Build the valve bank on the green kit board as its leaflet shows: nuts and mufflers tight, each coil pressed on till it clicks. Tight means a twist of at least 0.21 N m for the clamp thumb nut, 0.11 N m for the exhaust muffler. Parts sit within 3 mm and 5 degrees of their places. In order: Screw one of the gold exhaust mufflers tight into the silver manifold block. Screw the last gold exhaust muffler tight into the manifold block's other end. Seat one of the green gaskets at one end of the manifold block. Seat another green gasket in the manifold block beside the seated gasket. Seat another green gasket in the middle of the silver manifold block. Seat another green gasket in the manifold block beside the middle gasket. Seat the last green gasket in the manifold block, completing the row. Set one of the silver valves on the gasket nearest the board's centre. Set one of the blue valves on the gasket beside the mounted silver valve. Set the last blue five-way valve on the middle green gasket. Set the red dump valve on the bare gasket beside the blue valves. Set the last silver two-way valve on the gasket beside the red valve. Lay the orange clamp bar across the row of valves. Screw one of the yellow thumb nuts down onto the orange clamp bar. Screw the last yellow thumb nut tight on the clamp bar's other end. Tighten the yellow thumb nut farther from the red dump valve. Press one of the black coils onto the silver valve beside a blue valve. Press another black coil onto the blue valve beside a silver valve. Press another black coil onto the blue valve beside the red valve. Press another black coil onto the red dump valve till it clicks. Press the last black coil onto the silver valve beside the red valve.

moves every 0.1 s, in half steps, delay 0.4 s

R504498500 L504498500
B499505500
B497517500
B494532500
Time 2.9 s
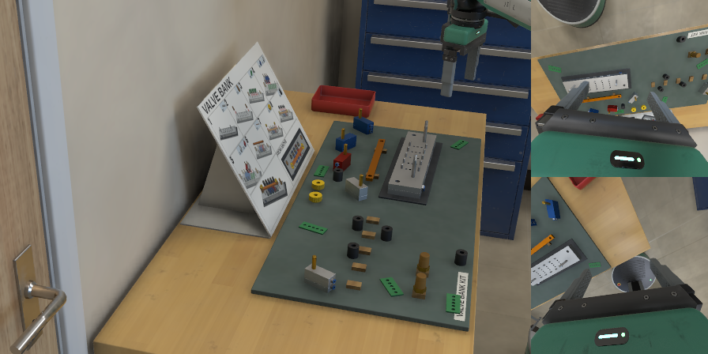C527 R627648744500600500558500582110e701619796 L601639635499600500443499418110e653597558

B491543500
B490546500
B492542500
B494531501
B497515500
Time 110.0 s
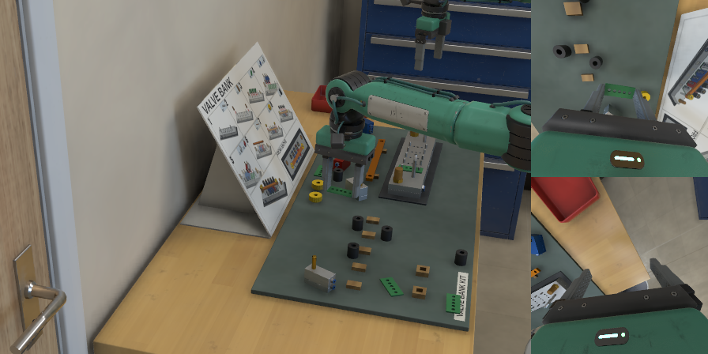C527 R613673764500600500558500582110e703626788 L545690617499600500410499544053e617632557

L587466590500492500500
L587466590500490500500
L587468590503490499500
L584480584501492498500
L563526563500494500500
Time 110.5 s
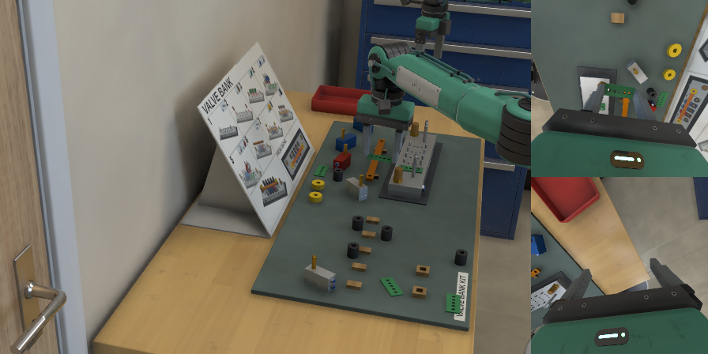C527 R613673763500600500558500582110e703626788 L567682640498600500407499536053e615630559

L540572539500496500500e487518527
L518578517
L507554504
L503526499
L502508501
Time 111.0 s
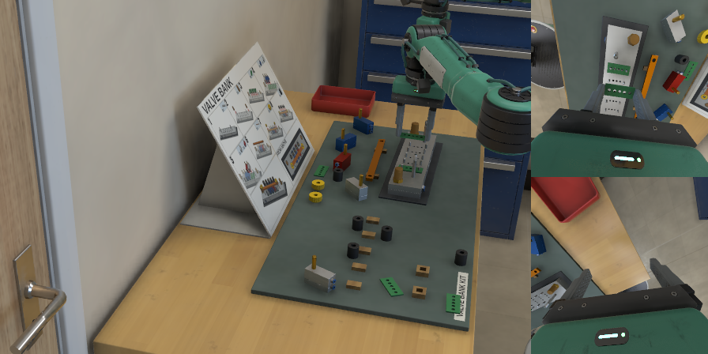C527 R613673764500600500558500582110e703626787 L586682660498600500404498529053e609630570

hold
hold
hold
hold
hold
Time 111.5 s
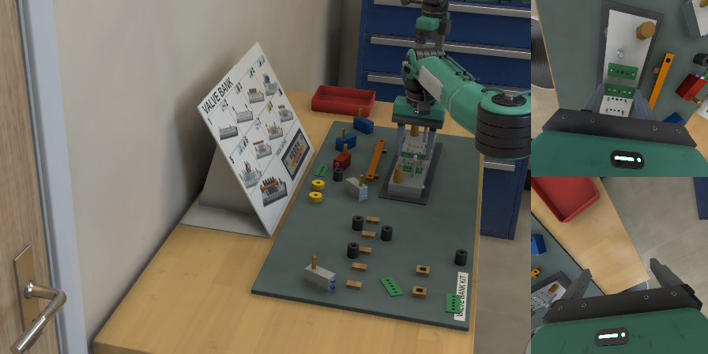C527 R613673763500600500558500582110e703626788 L587692662498600500404498529053e609633571

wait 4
L504500500
L504504500
L503506499
L503510499
L503514499
L502518501
L502518501
hold
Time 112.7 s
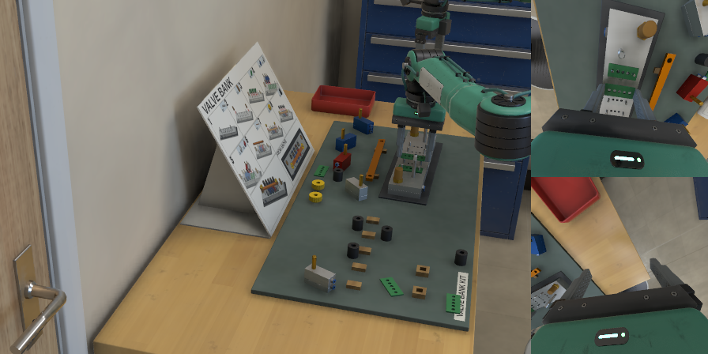C527 R613673763500600500558500582110e703626788 L588693662498600500404498529053e609634571

hold
L504500500502500501515
hold
hold
hold
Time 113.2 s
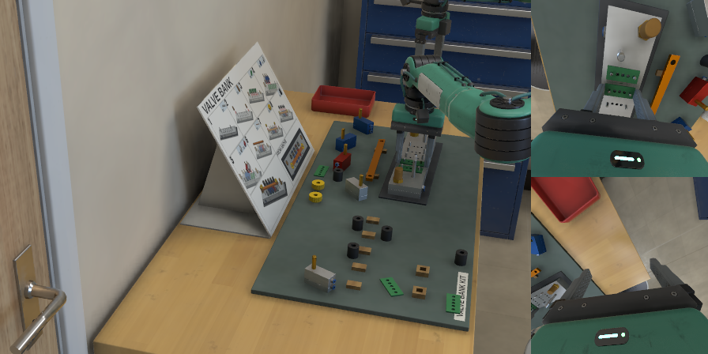C527 R613673763500600500558500582110e703626788 L587696661499600500404499529053e609635571

L504498500
L502482501
L497462501499494502500
L474444501499470502500
L445440504500442500500
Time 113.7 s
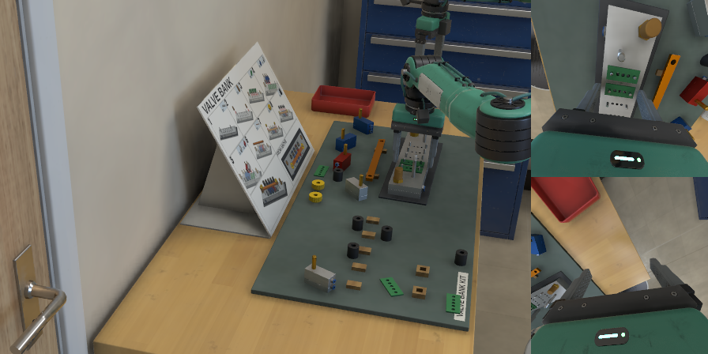C527 R613673763500600500558500582110e703626788 L587696661499600500404498529068e609635571

L419458505501424498500e486486533
L405480506500414500500e483492543
Re497498496 L396494506500412500500e483496548
L396498506500412500500e481500554
L396496506500410500500
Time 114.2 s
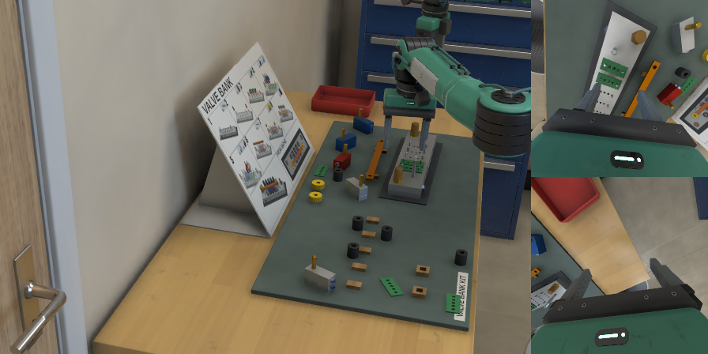C527 R613672763500600500558500582110e703626788 L582687662498600500400498508068e608632573

L398496507501410503500
L403512505501412503500
L415530505501420503500
L448550503501450503500e493520546
L481558501501482503500e494520527
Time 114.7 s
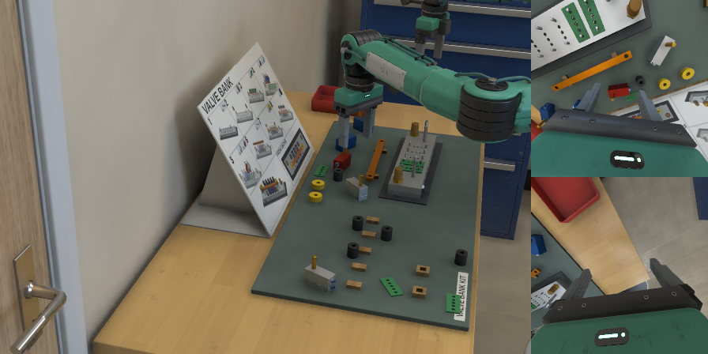C527 R613673764500600500558500582110e703625788 L552684663501600500431500428068e604631584

L498542499
L503522499
L502506501499500502500
hold
hold
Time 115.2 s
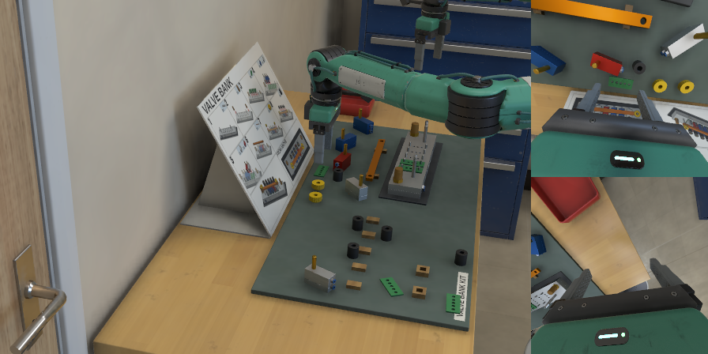C527 R613673764500600500558500582110e703625788 L537695664500600500471500404068e601634596

hold
hold
L504504497
L504512497
L503522499
L503528499
